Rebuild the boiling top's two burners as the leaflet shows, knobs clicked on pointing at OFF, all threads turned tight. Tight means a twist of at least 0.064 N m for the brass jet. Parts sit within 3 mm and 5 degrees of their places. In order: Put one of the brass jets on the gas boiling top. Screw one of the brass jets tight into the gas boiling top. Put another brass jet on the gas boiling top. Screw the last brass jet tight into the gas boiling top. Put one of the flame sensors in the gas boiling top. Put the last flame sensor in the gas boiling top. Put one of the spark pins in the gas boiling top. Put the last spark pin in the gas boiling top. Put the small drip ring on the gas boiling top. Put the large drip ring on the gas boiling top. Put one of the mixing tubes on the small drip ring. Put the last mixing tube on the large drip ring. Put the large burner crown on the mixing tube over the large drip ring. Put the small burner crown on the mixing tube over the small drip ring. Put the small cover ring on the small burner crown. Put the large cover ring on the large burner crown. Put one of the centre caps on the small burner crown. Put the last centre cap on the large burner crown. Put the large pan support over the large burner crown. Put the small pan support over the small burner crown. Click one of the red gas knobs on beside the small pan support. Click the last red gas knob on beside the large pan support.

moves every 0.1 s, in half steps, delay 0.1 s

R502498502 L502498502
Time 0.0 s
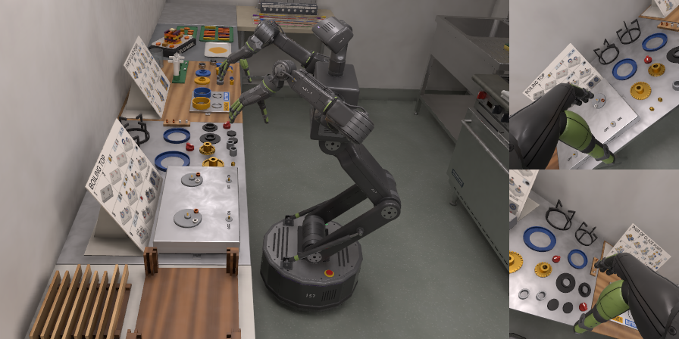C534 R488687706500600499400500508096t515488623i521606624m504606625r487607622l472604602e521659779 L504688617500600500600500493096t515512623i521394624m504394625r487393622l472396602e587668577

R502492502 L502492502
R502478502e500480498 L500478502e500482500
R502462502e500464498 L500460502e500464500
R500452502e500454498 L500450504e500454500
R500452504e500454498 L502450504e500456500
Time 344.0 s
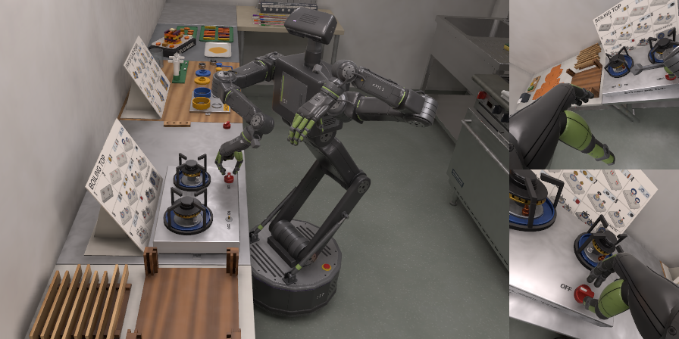C534 R488734607498600497400498503026t515526624i524567626m506567625r490541560l479540553e478681675 L549675571500600501583500555096t515512623i521394624m504394625r487393622l472396602e638656589

R481470583r500499505l500500502
R475468597l501500502e445456565
R467472602r500499504e450434572
R461476601l500500502e459418579
R453482598r500500501l500500502e467420586
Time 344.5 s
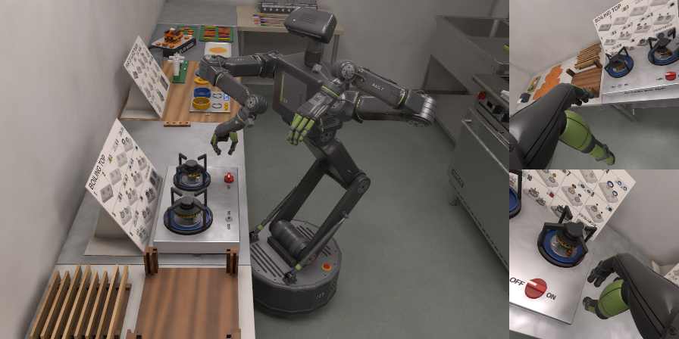C534 R482727631498600497400498503026t515526624i523567626m506567625r490540565l479539557e465671690 L548675571500600501583500555096t515512623i521394624m504394625r487393622l472396602e638656589

R446488597e472430592
R442500593l500500502e474452593
R440512589e472482594
R443526583
R450534576
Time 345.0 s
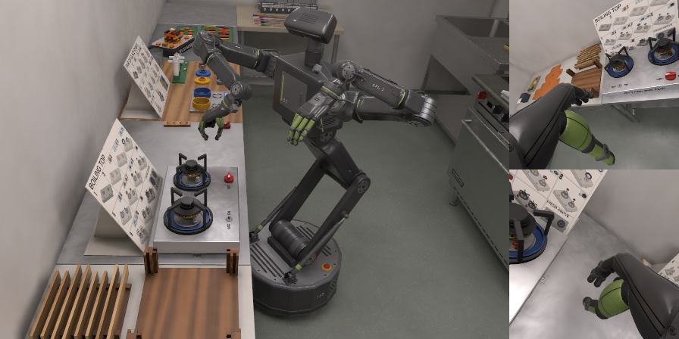C534 R467727655498600497400498503026t515526624i523567626m506567625r490540566l478539560e456656716 L548675571500600501583500555096t515512623i521394624m504394625r487393622l472396602e638657589

R466532558
R480524538
R490512519
R497504508
hold
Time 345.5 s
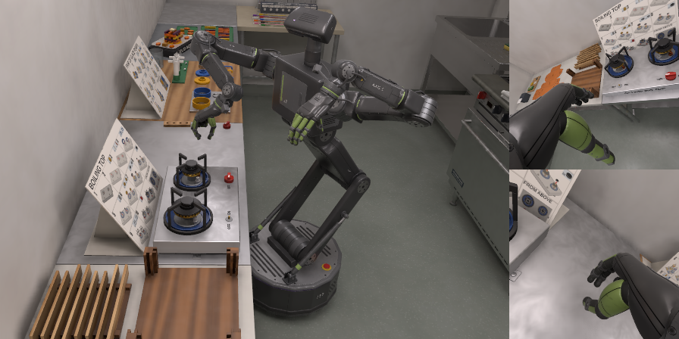C534 R460734666498600497400498503026t515526624i523567626m506567625r490540566l478539560e452661730 L548675571500600501583500555096t515512623i521394624m504394625r487393622l472396602e638657589

hold
hold
B500505498
B500513494
B501522489
B502532485
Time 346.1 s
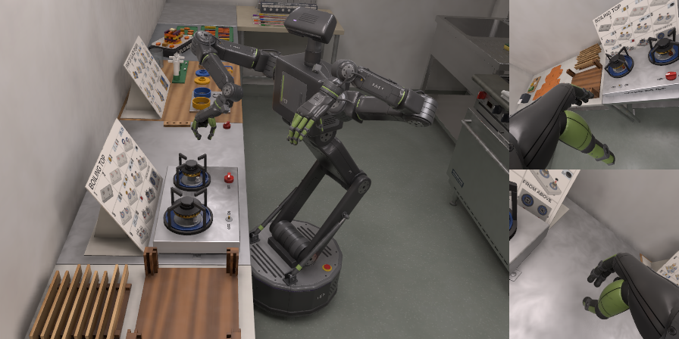C534 R460734666498600497400498504026t515526624i523567626m506567625r490540566l478539560e454661729 L548674570500600500584500555096t515512623i521394624m504394625r487393622l472396602e639657586

B502540482
B502546479
B502552476
B503556474
R502498500 B503558474
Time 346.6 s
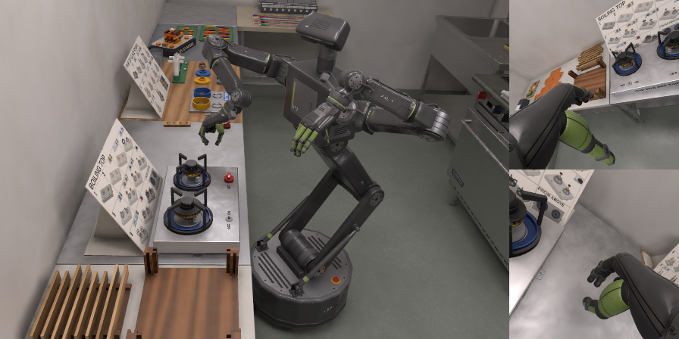C534 R469734654498600498401498511026t515526624i523567626m506567625r490540566l478539560e467661718 L550674552500600501587500549096t515512623i521394624m504394625r487393622l472396602e642657562

B503559473
B503559472
B504557473
B503554475
B502549477
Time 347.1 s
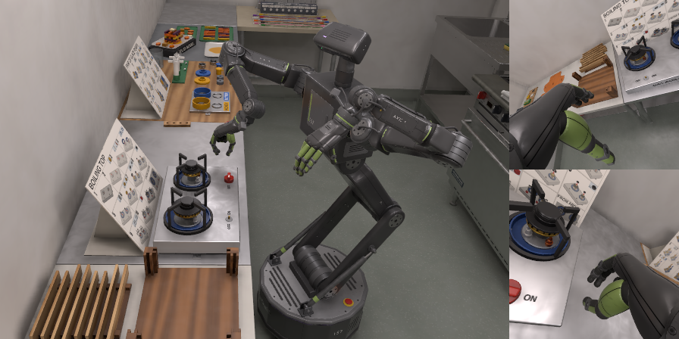C534 R481734635497600498402497521026t515526624i523567626m506567625r490540566l478539560e485661700 L552675526500600501592500540096t515512623i521394624m504394625r487393622l472396602e643657527

B502542481
B502536484
B501528487
B501519491
B501509496
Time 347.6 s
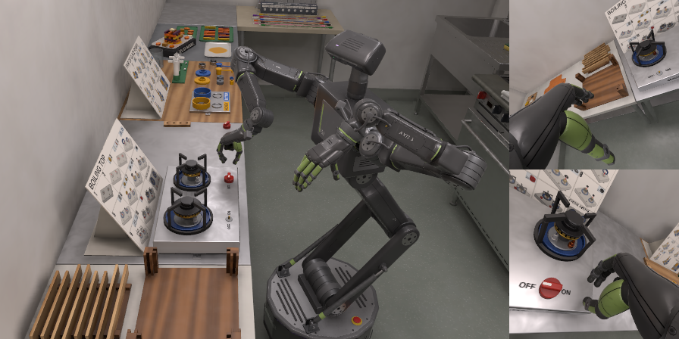C534 R488734622497600498404498528026t515526624i523567626m506567625r490540566l478539560e496661687 L550675508500600501594500533096t515512623i521394624m504394625r487393622l472396602e642656503

hold
hold
hold
hold
hold
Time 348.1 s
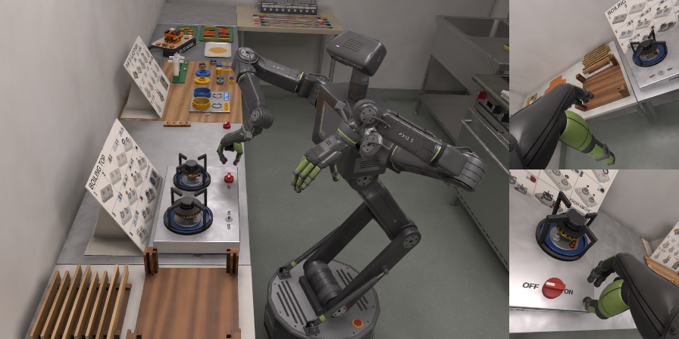C534 R488734622497600498404498528026t515526624i523567626m506567625r490540566l478539560e497661686 L549674508500600500595500532096t515512623i521394624m504394625r487393622l472396602e641656501

hold
hold
hold
hold
R501498506t500501500i500498500m500499500
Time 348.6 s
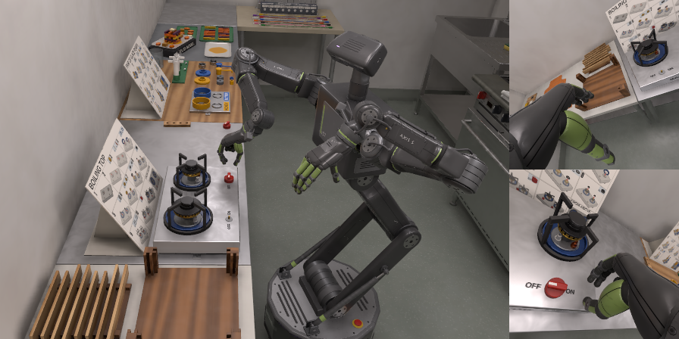C534 R488734621497600498404498528026t515526624i523567626m506567625r490540566l478539560e497661685 L550675507500600501595500532096t515512623i521394624m504394625r487393622l472396602e641657501

R500500522t500504499i500497499l500500499
R497502545500502500500t501511497i500494498m500495498r500501498l501500498
R494504571500504500500t500504499i500498499m500498499r499500500l501500500
R492508591500506500500t501509498i500496499m500496498r500500498l500500498
R491512602500506498500t501513496i499493498m500494498r500500497l500500497
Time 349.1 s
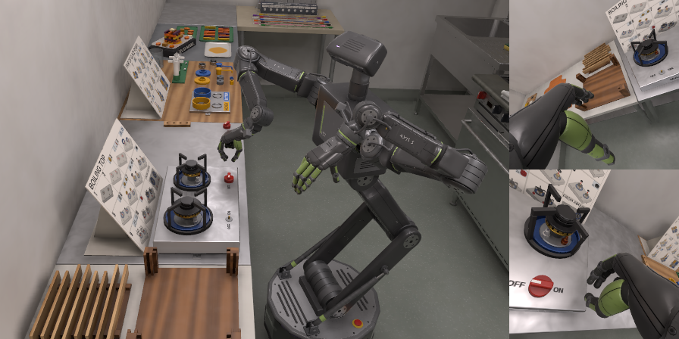C534 R487735630497600498404498530014t515534622i523562624m506563624r490540565l479539559e499662694 L550675506500600501595500532096t515512623i521394624m504394625r487393622l472396602e641657501

R491512602500506498500t501513496m500493498
R491512604500506500500t499489503i501506502m500504502r500500502l500500502
R491512602500506500500i501508503r500501503l500500502
R491512602500506500500r500500502
R491510604502506500500r500500502l500500501
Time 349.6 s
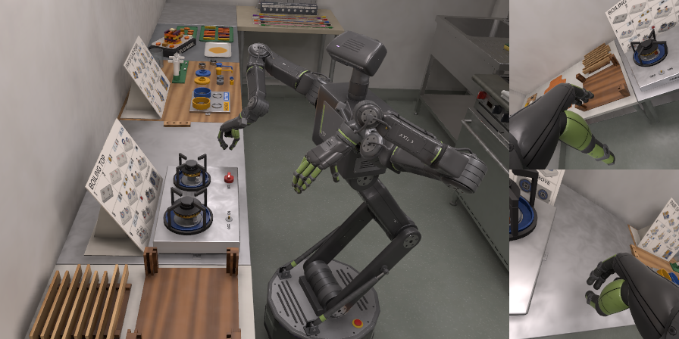C534 R485738657498600498406499535014t515533623i524563625m506563624r490540565l479539558e513668723 L550675507500600501595500532096t515512623i521394624m504394625r487393622l472396602e641657501

R493510603502506500500e596556584
R493508603500506500500r500500501e605558573
R494506605500508500500
R493504603500508500500
R493504601502506498500
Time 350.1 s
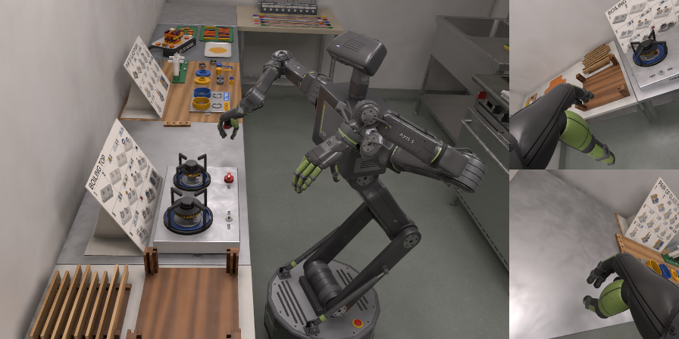C534 R483741685498600499408499540021t515529624i524564626m506564625r490540566l478539559e540682744 L550674507500600501595500532096t515512623i521394624m504394625r487393622l472396602e641657501

R493504601502506498500
R493506601500508500500
R491506602500508500500
R491508602502508500500e557520504
R491512600502508500500e546520501
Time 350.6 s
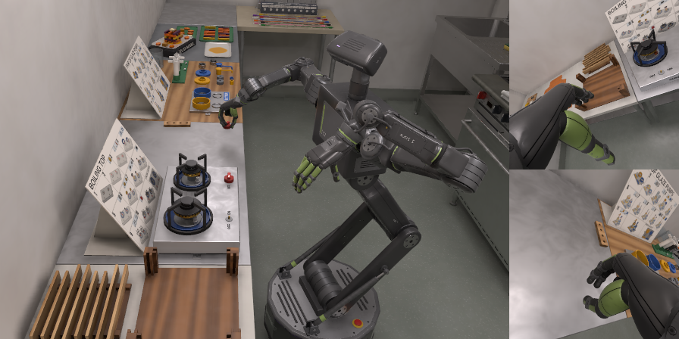C534 R481742713499600499411500546021t515529624i524564626m506564625r490540566l478539559e563691750 L550674507500600501595500532096t515512623i521394624m504394625r487393622l472396602e641657501

R490520594500508500500e536514500
R488524586500508500500e522508500
R489522564502508500500e508504499
R493518541502506500500
R494510519
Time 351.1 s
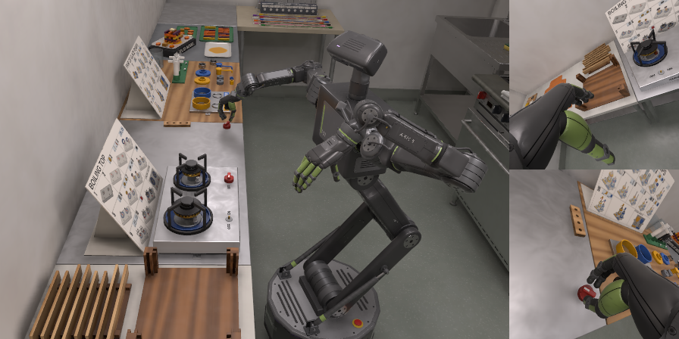C534 R478748737500600499415500553021t515529624i524564626m506564625r490540566l478539559e572694750 L550674507500600500595500532096t515512623i521394624m504394625r487393622l472396602e641657501

R499504506
hold
hold
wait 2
R498500496
R497500494
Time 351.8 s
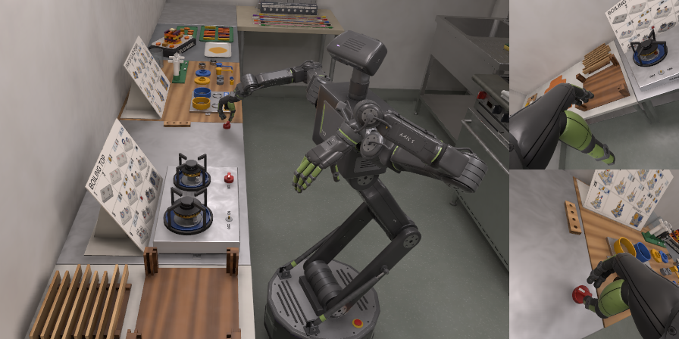C534 R478749740500600500416500554021t515529624i524564626m506564625r490540566l478539559e572694750 L550674507500600501595500532096t515512623i521394624m504394625r487393622l472396602e641657500

hold
hold
R500508500
R502518500500498500500
R502522500
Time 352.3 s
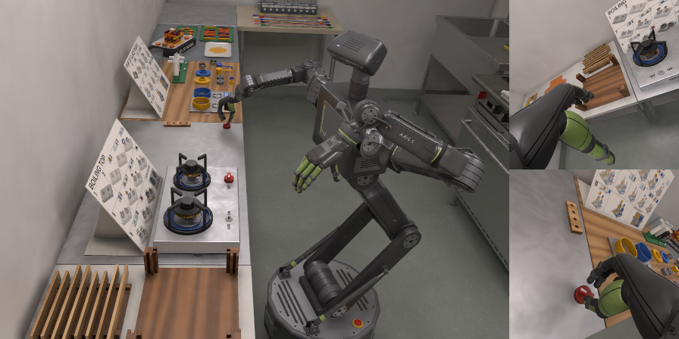C534 R478751739500600500415500553021t515529624i524564626m506564625r490540566l478539559e571694750 L550674507500600501595500532096t515512623i521394624m504394625r487393622l472396602e641657500

R500520500t500505500i500495500m500496500
R498512500
Ri500494499m500496500
R500502498t500504500i500494499m500496500
R500500498t500504500i500495500m500496500
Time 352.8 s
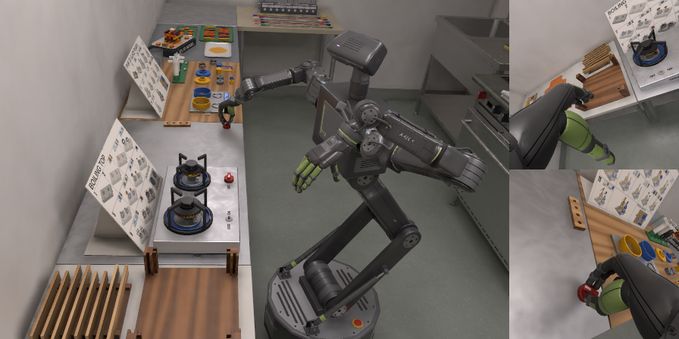C534 R478755739500600500415500553011t515533624i524559625m506560625r490540566l478539559e571693750 L550674507500600500595500532096t515512623i521394624m504394625r487393622l472396602e641657500

Rt500499500i500501500m500496500
Rt501507498i499497499m500498499r500500499
Rt502516494i498493497m500495497r500500497l501500498
Rt502524491i498490496m500492495
Rt502521492r500500497l501501497
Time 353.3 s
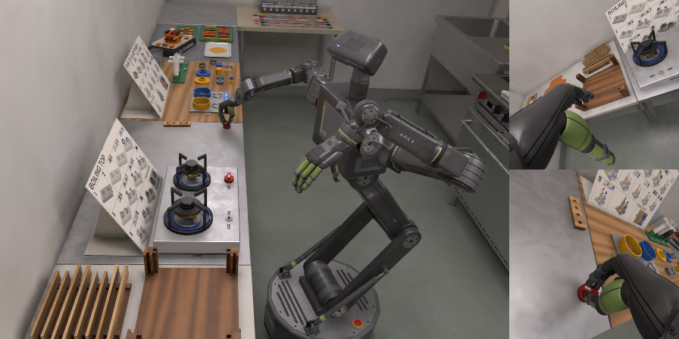C534 R478755739500600500415500553008t515535624i523557625m506558625r490540564l479539558e571693750 L550674507500600501595500532096t515512623i521394624m504394625r487393622l472396602e641657500

Rt502521492i498489496m499491496r500500497
R498498500r500500497l500500498
R500488500r500500497l500500498
R500478496
R500480480500496500500r500500497l500501498e502506500
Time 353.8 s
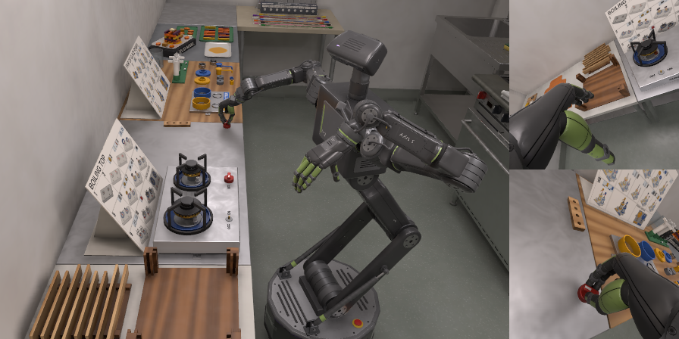C534 R478753739500600500415500553007t515536624i523557625m506558625r491540560l479540554e571693750 L550674507500600501595500532096t515512623i521394624m504394625r487393622l472396602e641657500

R500484462500492500500
R501482436500488500500r499501498l500501498
R502480413500486500500
R503478399500488500500e462492498
R504478395500488498500r500501499l500501499e449490496
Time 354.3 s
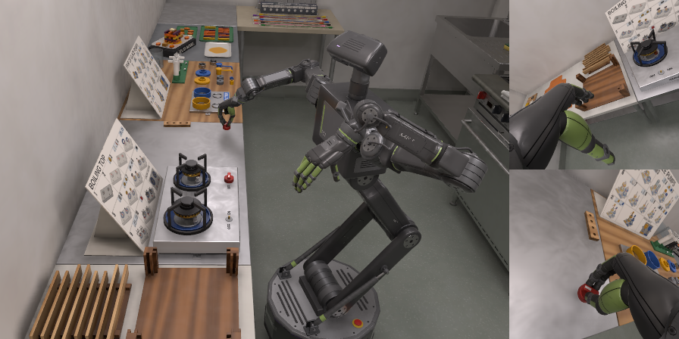C534 R479749723500600500411500545007t515536624i523557625m506558625r490541557l478541552e569692750 L550674507500600500595500532096t515512623i521394624m504394625r487393622l472396602e641657501

R505478397500488498500e443484494
R506478395500490500500
R507478397500490500500r500502499
R507478397500490500500
R507476397500490500500
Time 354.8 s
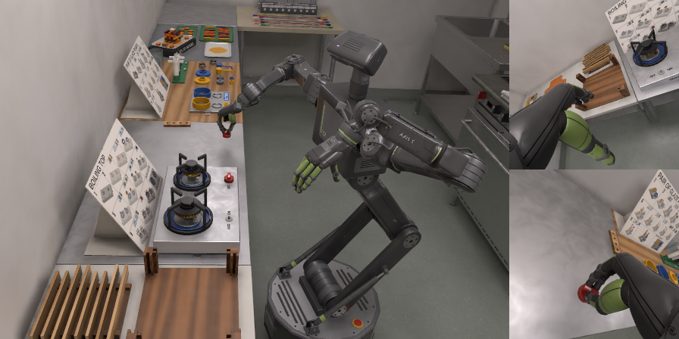C534 R480743695500600500407500536007t515536624i523557625m506558625r490543556l478542551e552687748 L550674507500600500595500532096t515512623i521394624m504394625r487393622l472396602e641657501

R509476396498490498500
R509478396498490498500
R507478397500490500500e402452435
R509478396500490500500
R509476396500490500500
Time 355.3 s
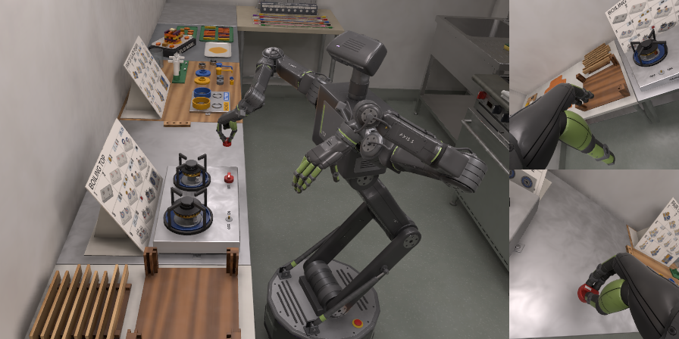C534 R482737667500600500404500527007t515536624i523557625m506558625r490543556l478542551e527676736 L550674507500600500595500532096t515512623i521394624m504394625r487393622l472396602e641657501

R509478396500490500500
R509478396500490500500
R509480396500490500500e438466398
R509480398498490500500e450468399
R510480396498490500500
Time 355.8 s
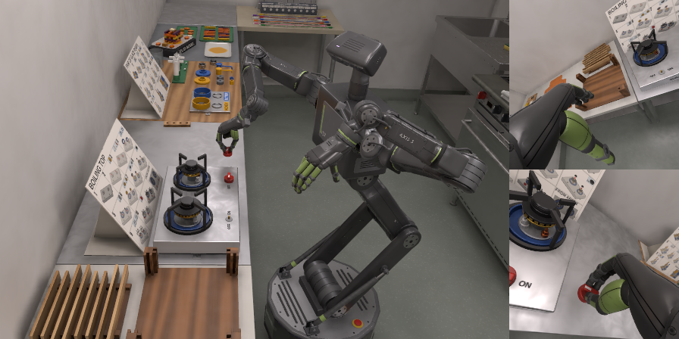C534 R485732638500600500402500518007t515536624i523557625m506558625r490543556l478542551e506666711 L550674507500600501595500532096t515512623i521394624m504394625r487393622l472396602e641657501

R511482398498492500500
R511482398500492500500
R509482396500490500500
R509484398498490500500
R511488398498490500500
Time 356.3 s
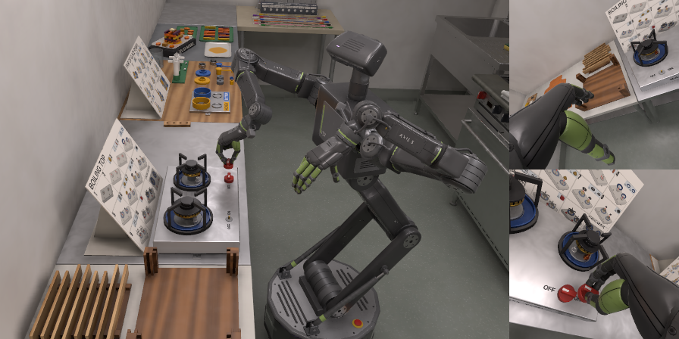C534 R487727610500600500400500510007t515536624i523557625m506558625r490543556l478542551e497661683 L550675507500600501595500532096t515512623i521394624m504394625r487393622l472396602e641657501

R511490400500492500500
R511492398498492500500
R509494398498490500500
R509498396498490500500
R509504398498492502500
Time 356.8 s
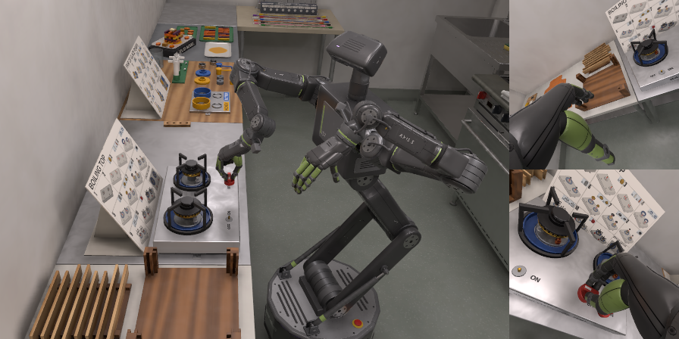C534 R489725581501600500400501501007t515536624i523557625m506558625r490543556l478542551e497661657 L550675507500600501595500532096t515512623i521394624m504394625r487393622l472396602e641657501

R507510399498492502500e524528409
R503518405498492500500e521558417
R502526413498494500500e522578423
R501528436e520572445
R500522460498498502500e518552460
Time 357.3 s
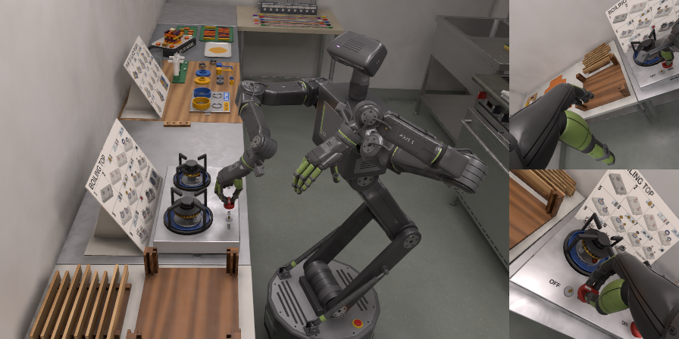C534 R491731555501600500400501495007t515536624i523557625m506558625r490543556l478542551e503673634 L550675507500600501595500532096t515512623i521394624m504394625r487393622l472396602e641657501

R500512484e508528485
hold
hold
hold
hold
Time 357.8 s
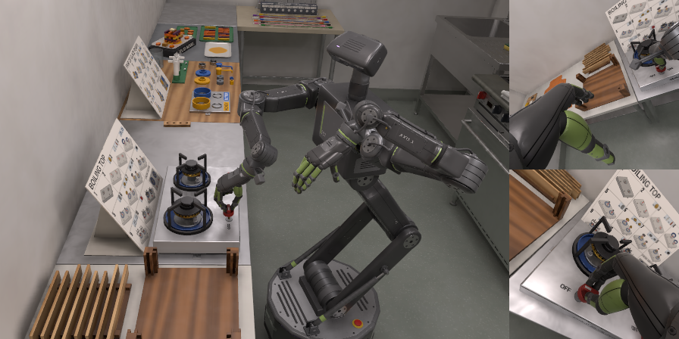C534 R491733551500600499400500494007t515536624i523557625m506558625r490543556l478542551e505679630 L550675507500600501595500532096t515512623i521394624m504394625r487393622l472396602e641657501

R500498502
R502502502t501520493
R506508503498504502500
R506512503496506502500
R504512504
R502508504
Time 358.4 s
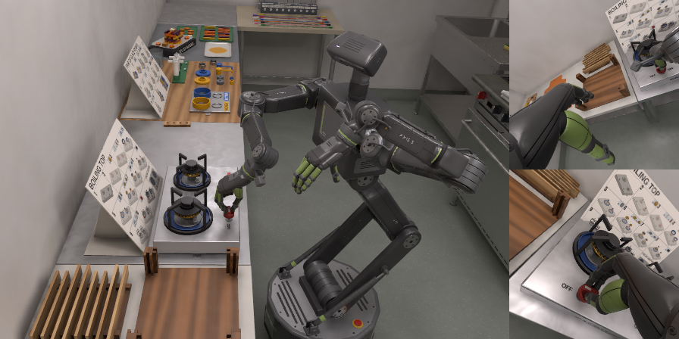C534 R491735551499600498400499497007t514536624i523557625m506558625r490543556l478542551e505680629 L550675507500600501595500532096t515512623i521394624m504394625r487393622l472396602e641657501

hold
R500498502
hold
hold
hold
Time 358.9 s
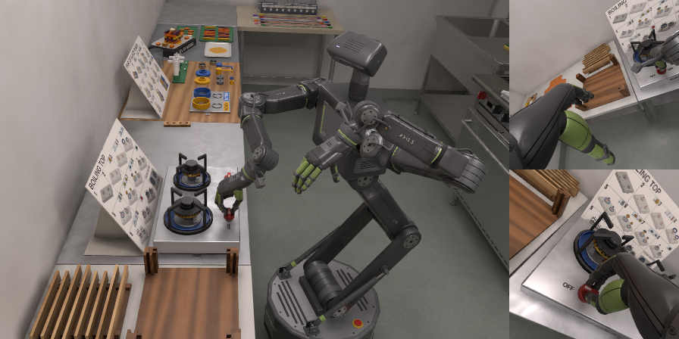C534 R491736551499600498400499497007t514536624i523557625m506558625r490543556l478542551e505681629 L550675507500600501595500532096t515512623i521394624m504394625r487393622l472396602e641657501

hold
R503496506
hold
hold
hold
R502502504500506500500
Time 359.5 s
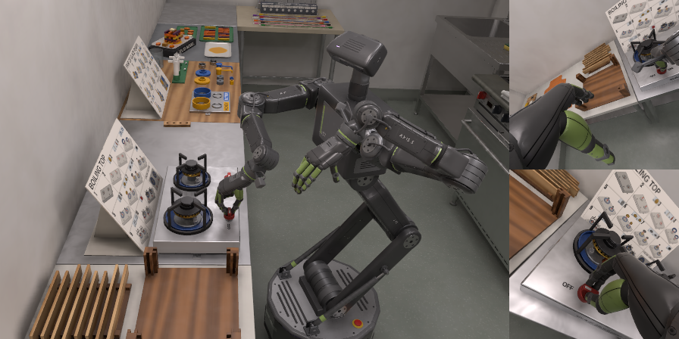C534 R491736551499600498400499497007t514536624i523557625m506558625r490543556l478542551e505681630 L550675507500600501595500532096t515512623i521394624m504394625r487393622l472396602e641657501

R502506504500510500500
R502514504500508500500
R500518504e504524496
R500520504e502534500
R503526506e502532500
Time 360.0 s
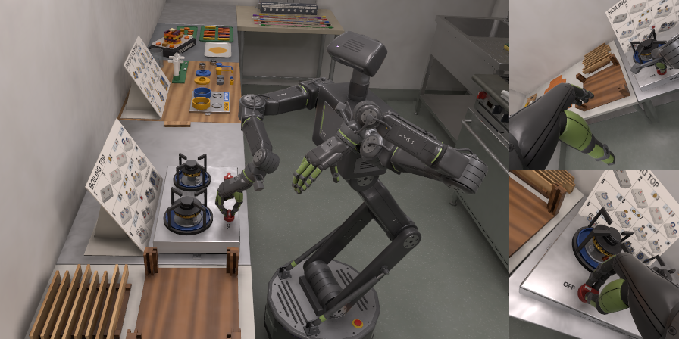C534 R491738551499600498400499502007t514536624i523557625m506558625r490543556l478542551e506683629 L550675507500600501595500532096t515512623i521394624m504394625r487393622l472396602e641657501

R501534506
R501540506t503521492
R500542504
hold
hold
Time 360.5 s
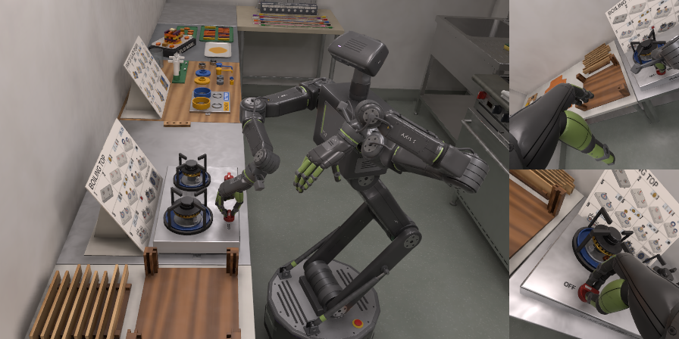C534 R492739551498600496400498503007t514536624i523557625m506558625r490543556l478542551e506686629 L551674507500600500595500532096t515512623i521394624m504394625r487393622l472396602e641657501

R501520506502500498500t502515494i499492497m500492497
R503500506500500500500t501505498i500497499m500497499
R502496504t500499500i500501500m500501500
R502492504t499497500i499503500m500503500
R505480506t500496500i500505500m500505500
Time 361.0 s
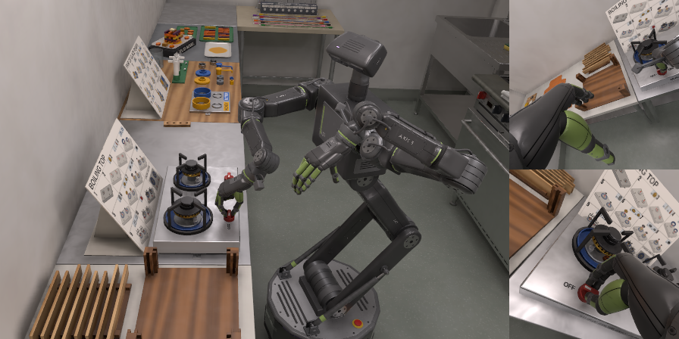C534 R491739551498600496400498503009t515535624i524558625m506559625r490543556l478542551e505685629 L549675506500600501595499532096t515512623i521394624m504394625r487393622l472396602e641657501

R503468508t500493500i500508500m500508500r500498504l501498503
R501464524m500505500l500499503
R497462543502500498500r500498506l500499504
R495450561504500498500i500501500l500499502
R496438571504500498500r500500504l500500502e476450555
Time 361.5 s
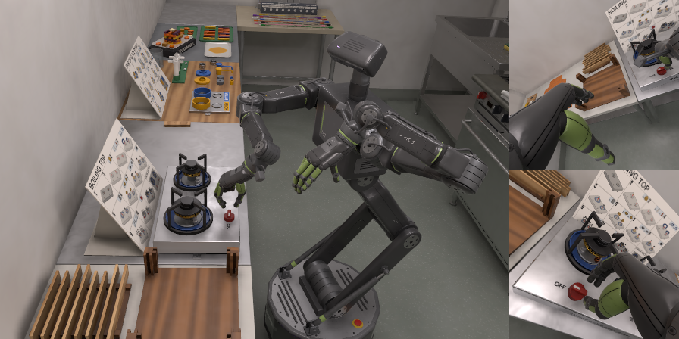C534 R492731556498600497400499502025t514527624i523567625m506567625r490541560l478541554e503681633 L550675507500600501595500532096t515512623i521394624m504394625r487393622l472396602e641657501

R496430573r500500502l501498503e481428561
R498428573502500498500r500500502e487424562
R499428566504500498500r500500502l501499503e496426555
R501434560r500500502e502434550
R501448548e502454540
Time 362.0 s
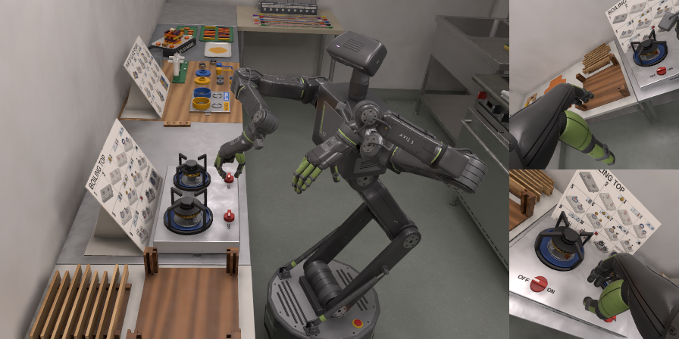C534 R490714575500600499400500502025t514527624i523567625m506567625r490541565l479538558e498664650 L550675507500600501595500532096t515512623i521394624m504394625r487393622l472396602e641657501

R500464534
R500482518
hold
hold
hold
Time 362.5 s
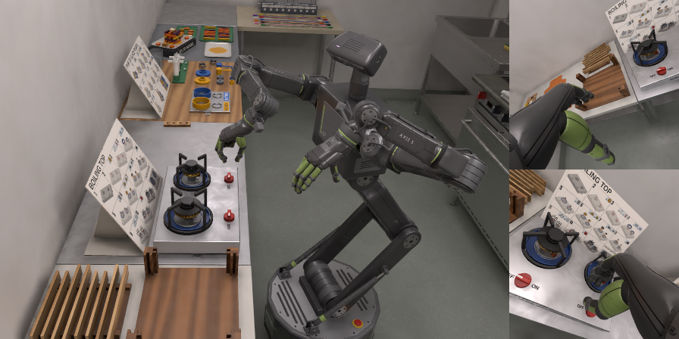C534 R490706582500600500400500502025t514527624i523567625m506567625r490541566l479539560e498658657 L550675507500600501595500532096t515512623i521394624m504394625r487393622l472396602e641657501

hold
hold
hold
hold
hold
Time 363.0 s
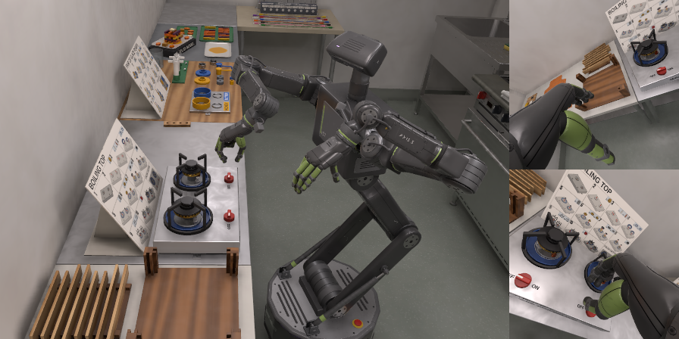C534 R490706582500600500400500502025t514527624i523567625m506567625r490541566l479539560e498658657 L550675507500600501595500532096t515512623i521394624m504394625r487393622l472396602e641657501

hold
hold
hold
hold
hold
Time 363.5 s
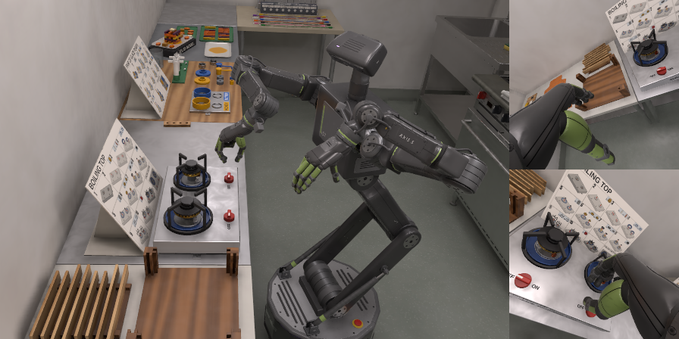C534 R490706582500600500400500502025t514527624i523567625m506567625r490541566l479539560e498658657 L550675507500600501595500532096t515512623i521394624m504394625r487393622l472396602e641657501

done
